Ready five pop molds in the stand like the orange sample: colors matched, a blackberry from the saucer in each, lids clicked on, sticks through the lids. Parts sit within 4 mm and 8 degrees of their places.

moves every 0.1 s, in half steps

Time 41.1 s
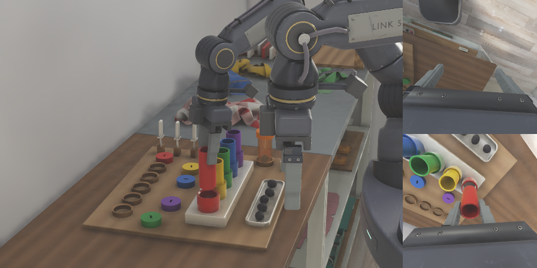C521 R499646584490599496540501408037e567552618 L529608471500600500492500400110e606542481

R502544503
R504550502
R503548501
R503540501
R503528501500500500519
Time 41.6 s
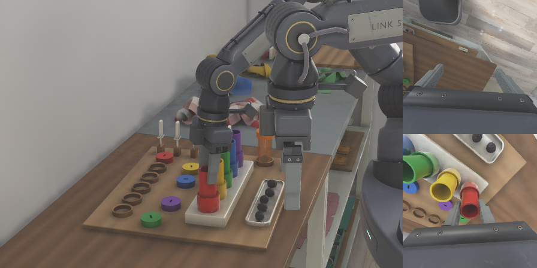C521 R499659584490599496540501408037e563556616 L529608471500600500492500400110e606542481

R503514501
hold
hold
hold
hold
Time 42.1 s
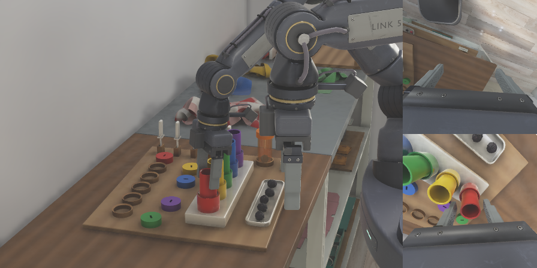C521 R499660584490599496540501408056e562557616 L529608471500600500492500400110e606542481

hold
hold
hold
hold
hold
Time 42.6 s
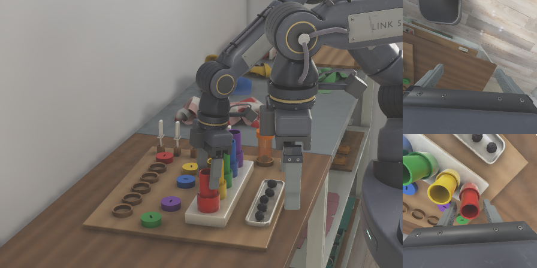C521 R499660584490599496540501408056e562556616 L529608471500600500492500400110e606542481

hold
hold
hold
R501480502
R504462502500500500477
R508444507
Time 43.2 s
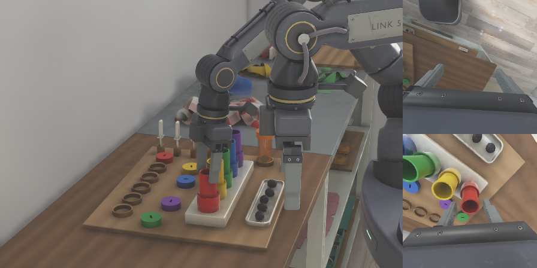C521 R499655584490599496540501408055e563555616 L529608471500600500492500400110e606542481

R520440514500498500500
R542454538501496497500
R568474560502496496500
R581498574502496495500
R586512575502496495500
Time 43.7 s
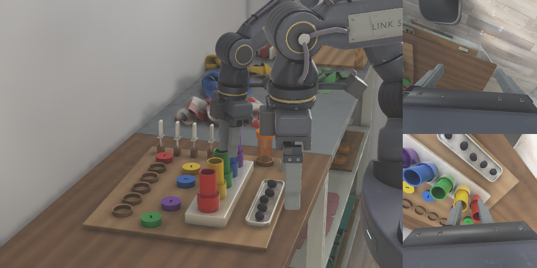C521 R511648594492600497543501410033e576548625 L529608471500600500492500400110e606542481

R584526576503496494500
R583534573503496494500
R581544569502496495500
R577554567502496495500
R567568558502496496500
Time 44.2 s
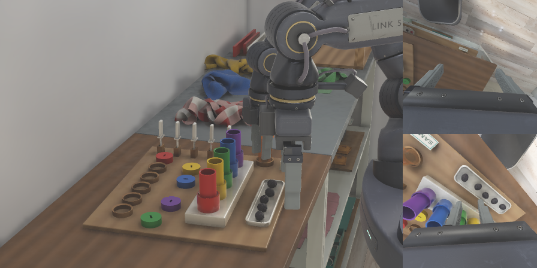C521 R533659614497600499546500411033e587546633 L529608471500600500492500400110e606542481

R553574546502496496500
R536568530502496496500
R519550517502498496500
R506524503
hold
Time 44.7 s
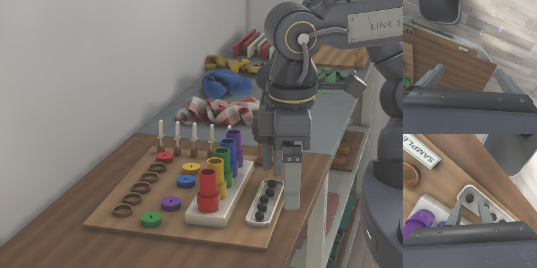C521 R539672620500600500548500412033e581549634 L529608471500600500492500400110e606542481

R503500501
hold
hold
R500510500
R500522500
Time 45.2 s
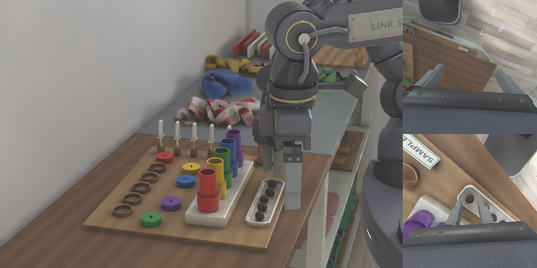C521 R539674620500600500548500412033e580549634 L529608471500600500492500400110e606542481

R501532502
R503532501500500500497
R503524501
R502514499
hold
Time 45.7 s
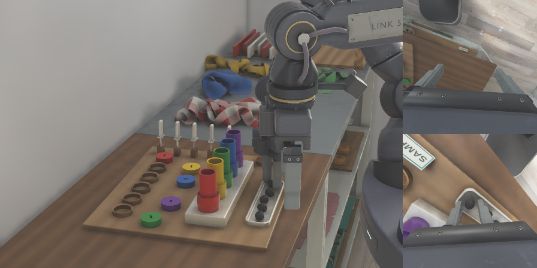C521 R539680620500600500548500412030e573552633 L529608471500600500492500400110e606542481

R503500501500500500496
hold
R503500501498500501497
hold
R502498499500500500497
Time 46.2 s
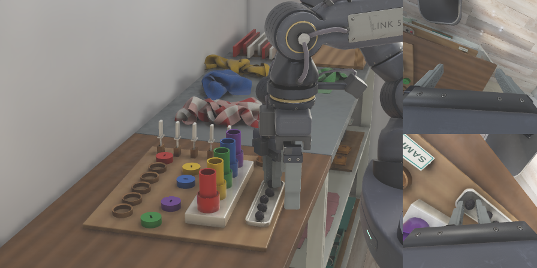C521 R539680620500600500548500412025e573552633 L529608471500600500492500400110e606542481

R500498500
R500498500500500500497
R503500501
R503496501
R503482501
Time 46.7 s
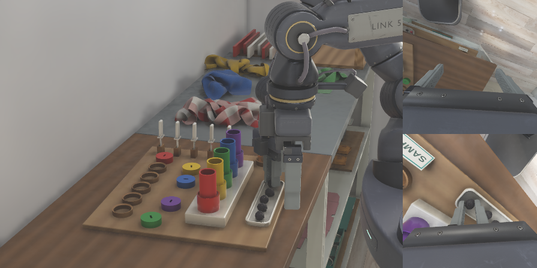C521 R539680620500600500548500412020e574552633 L529608471500600500492500400110e606542481

R501462502
R495434507
R487412514
R475402525
R466406538
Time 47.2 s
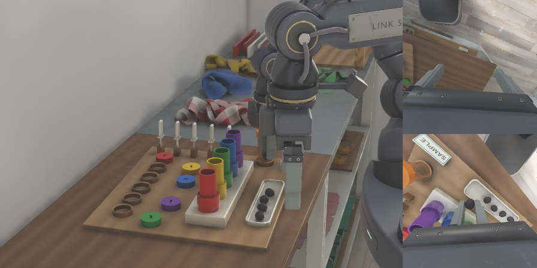C521 R535660624500600500548500412020e588546636 L529608471500600500492500400110e606542481

R452418550
R443432558
R434452567
R435472569
R450496554
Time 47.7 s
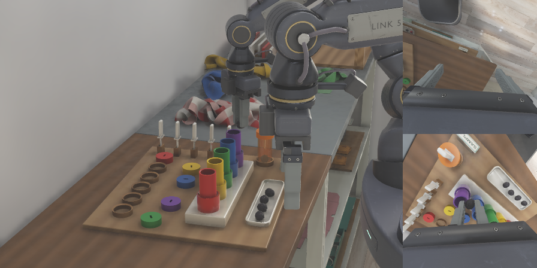C521 R521647637500600499548499412020e587547639 L529608471500600500492500400110e606542481

R469510534
R488512516
hold
hold
R502498499
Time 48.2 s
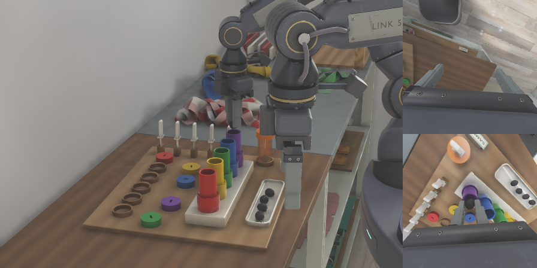C521 R517649642500600500548500412020e583549640 L529608471500600500492500400110e606542481

hold
hold
R500506500
R502516499
R502520499
R503516501500500500513
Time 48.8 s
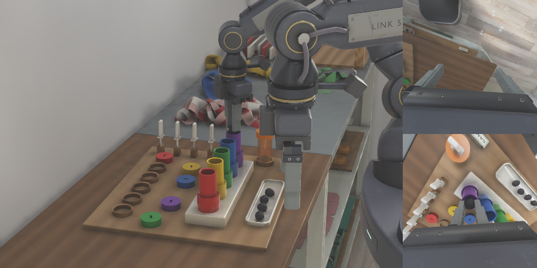C521 R516652642500600500548500412020e582550640 L529608471500600500492500400110e606542481

R503510501
hold
hold
hold
hold
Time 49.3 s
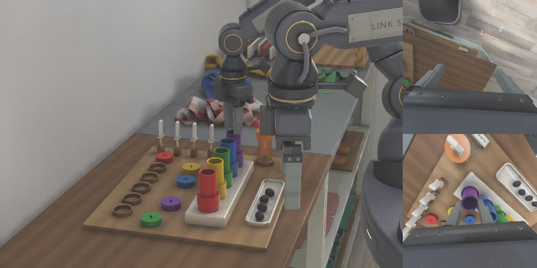C521 R516653642500600500548500412033e581550640 L529608471500600500492500400110e606542481

R504486495
R509476488
R521482465
R535502441
R546524423
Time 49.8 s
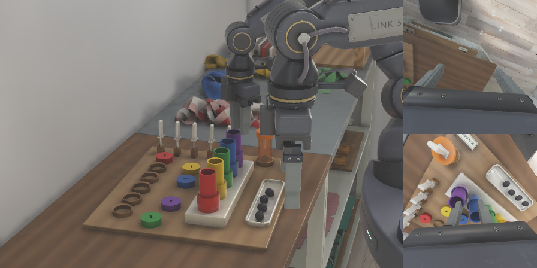C521 R521651633500600500548500412033e585548638 L529608471500600500492500400110e606542481

R549538420
R549550417
R547556421
R545562424
R540562433
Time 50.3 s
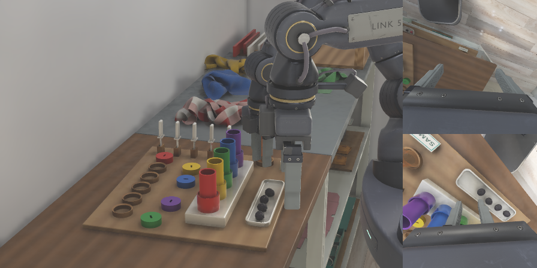C521 R533665613500600500548500412033e582547633 L529608471500600500492500400110e606542481

R530554451
R518540471
R510520490
hold
hold
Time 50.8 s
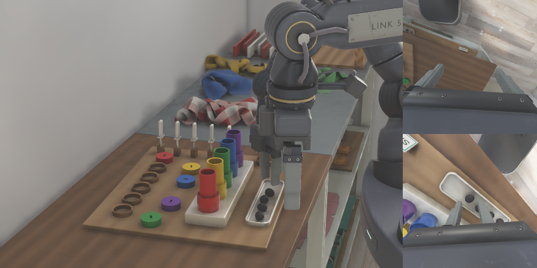C521 R536672608500600500548500412033e576549629 L529608471500600500492500400110e606542481

hold
R500510500
R501522502
R501532502
R501534502500500500497
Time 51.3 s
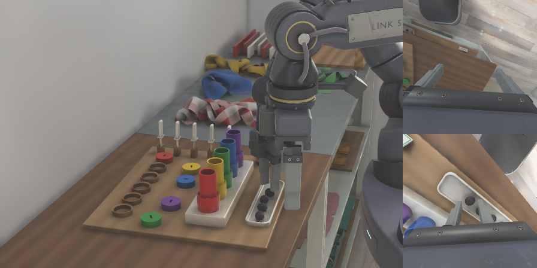C521 R536677608500600500548500412033e573551628 L529608471500600500492500400110e606542481

R501526502500500500496
R501514502
R503504501
R503500501501500502497
hold
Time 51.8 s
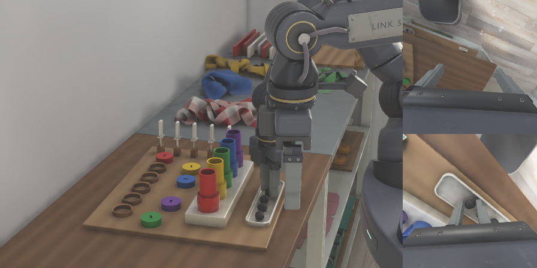C521 R536680608500600500548500412026e569553627 L529608471500600500492500400110e606542481

R503498501500500500497
hold
R502500499500500500497
hold
hold
R501500502
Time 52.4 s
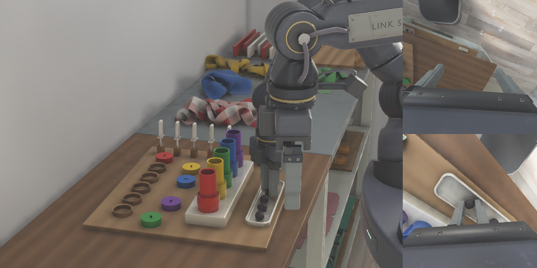C521 R536680608500600500548500412021e569553626 L529608471500600500492500400110e606542481

R501496502
R501482502
R501464502
R496434505
R488410511
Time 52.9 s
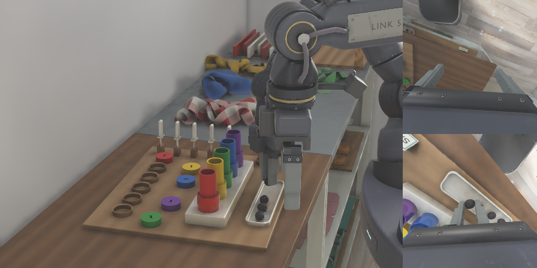C521 R536673608500600500548500412021e575550629 L529608471500600500492500400110e606542481

R474402524
R463408532
R448418543
R437428552
R431452560
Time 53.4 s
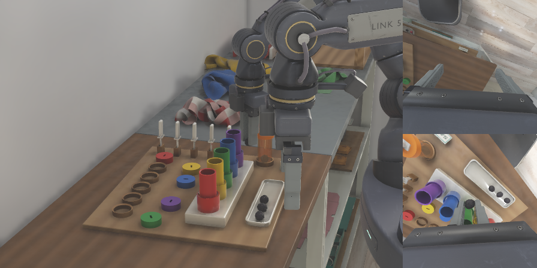C521 R523649618500600500548500412021e586546634 L529608471500600500492500400110e606542481

R429470561
R445494549
R468510529
R486512512
hold
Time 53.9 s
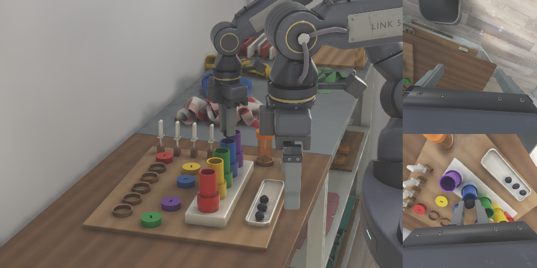C521 R512649627500600500548500412021e579550635 L529608471500600500492500400110e606542481

hold
R503500501
hold
hold
hold
R503500501
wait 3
R503506501
R503514501
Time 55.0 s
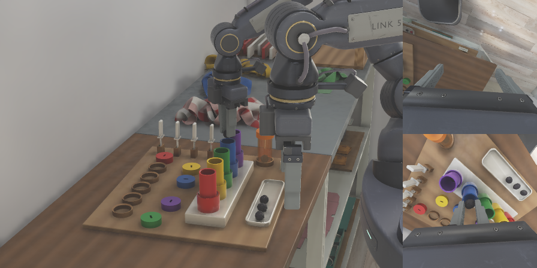C521 R512649627500600500548500412021e579550635 L529608471500600500492500400110e606542481

R503518501
R502516499500500500512
R503510501
hold
hold
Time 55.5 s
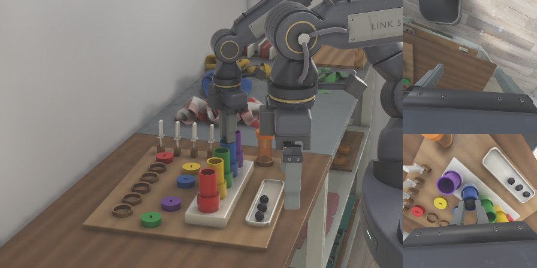C521 R512653627500600500548500412024e577551635 L529608471500600500492500400110e606542481

hold
hold
hold
hold
hold
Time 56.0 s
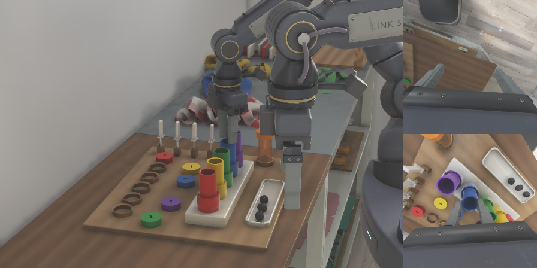C521 R512653627500600500548500412033e577551635 L529608471500600500492500400110e606542481

hold
R502486496500498500500
R508476491500496500500
R522478469500492500500
R539494448500488500500
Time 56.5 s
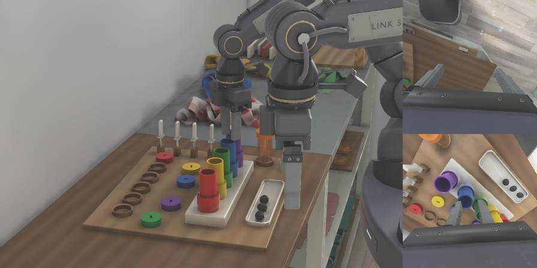C521 R515650623500600500551500414033e580549635 L529608471500600500492500400110e606542481

R548516431500484500500
R553534427500484500500
R553550427500484500500
R550558430500484500500
R544566440500482500500
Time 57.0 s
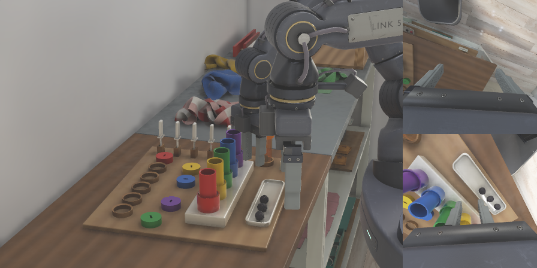C521 R526659607500600501562501421033e580548630 L529608471500600500492500400110e606542481

R538570449498484501500
R527560466498488501500
R514542485500492500500
R507522496
hold
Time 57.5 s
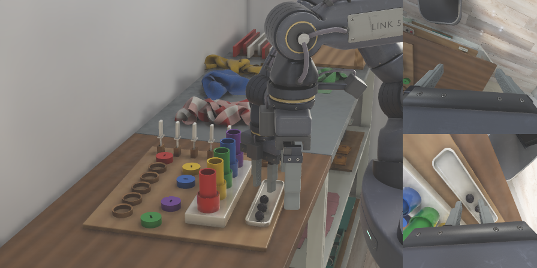C521 R532672599500600501569501428033e571551625 L529608471500600500492500400110e606542481

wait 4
R500498500
hold
hold
hold
R501510502
R501522502
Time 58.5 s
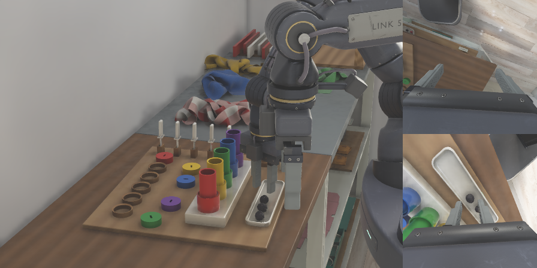C521 R532674599500600501569501428033e571551625 L529608471500600500492500400110e606542481

R501532502
R503532501498500501497
R503524501498500501496
R503514501
hold
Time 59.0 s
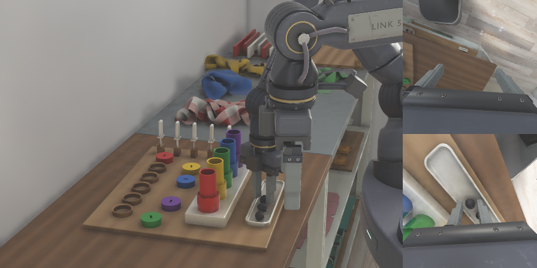C521 R532680599500600500569500428029e566555623 L529608471500600500492500400110e606542481

R501500502500500500497
hold
R503498501500500500497
hold
R503500501500500500497
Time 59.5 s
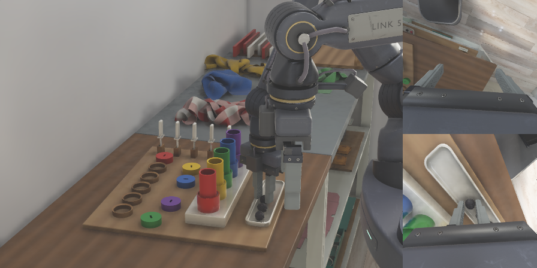C521 R532680599500600500569500428020e566555623 L529608471500600500492500400110e606542481

hold
R501500502500500500497
hold
R503496501
R503482501
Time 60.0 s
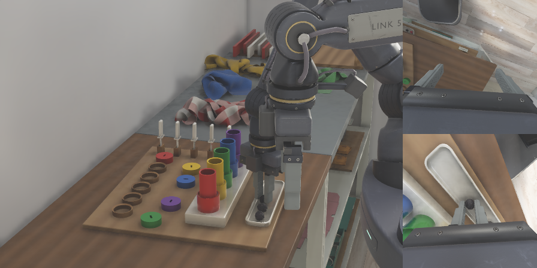C521 R532680599500600500569500428019e566555623 L529608471500600500492500400110e606542481

R500464500
R495436503
R489414509
R478406517
R464408522
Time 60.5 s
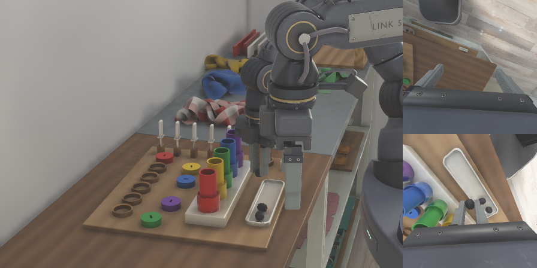C521 R528661601500600500569500428019e577549628 L529608471500600500492500400110e606542481

R449414531
R438426537
R430450542
R426470544
R440494536
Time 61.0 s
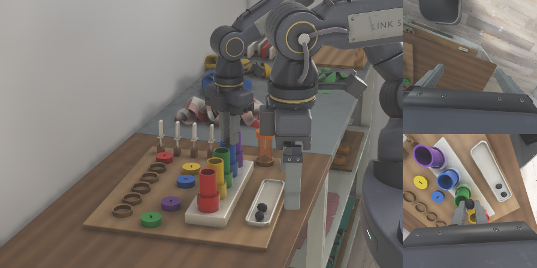C521 R511647611500600500569500428019e577550632 L529608471500600500492500400110e606542481

R464510522
R489512509
R499504503
R503500501
hold
R501500502
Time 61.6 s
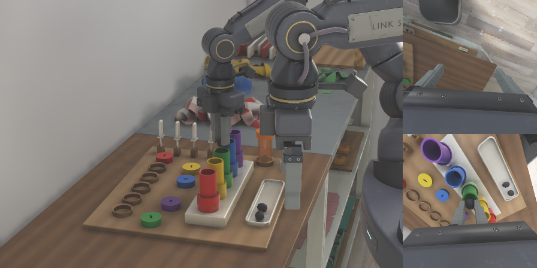C521 R508649613500600500569500428019e573552632 L529608471500600500492500400110e606542481

R503508501
R504516502
R505520502
R503516501500500500515
R503508501
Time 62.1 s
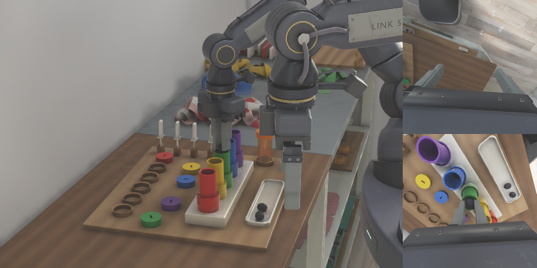C521 R508653613500600500569500428019e572552632 L529608471500600500492500400110e606542481

hold
hold
hold
hold
hold
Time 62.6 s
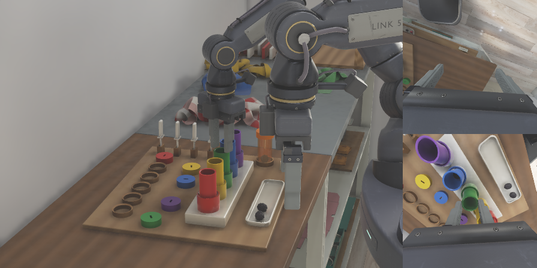C521 R508653613500600500569500428034e572553632 L529608471500600500492500400110e606542481

hold
R509490492
R520482482
R543488455
R565506431
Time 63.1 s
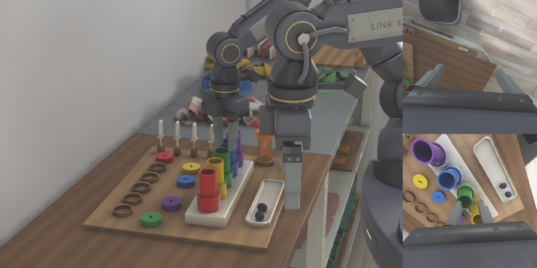C521 R510651611500600500569500428034e575551631 L529608471500600500492500400110e606542481

R575528421
R572546425
R562570435
R549584449
R530576472
